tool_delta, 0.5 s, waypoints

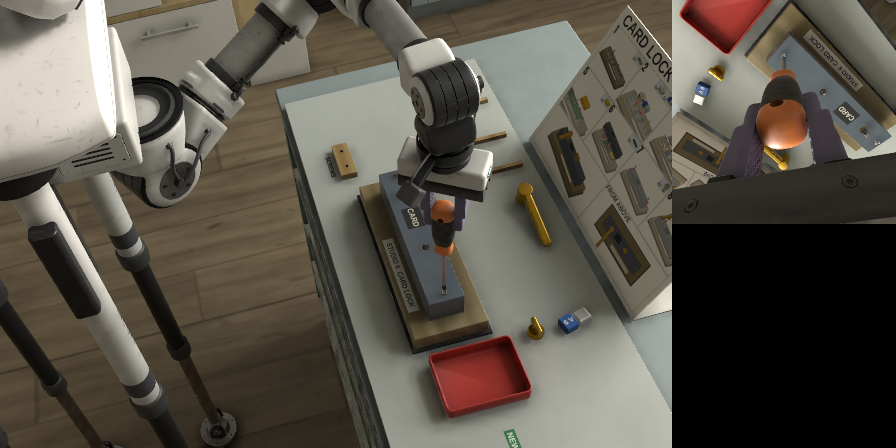R 60 886 734, 0 100 1, -94 -1 35, 31. Base. Camera 2013, -7 77 64, 100 10 0

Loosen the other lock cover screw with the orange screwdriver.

R500501499500500631492 B500500500
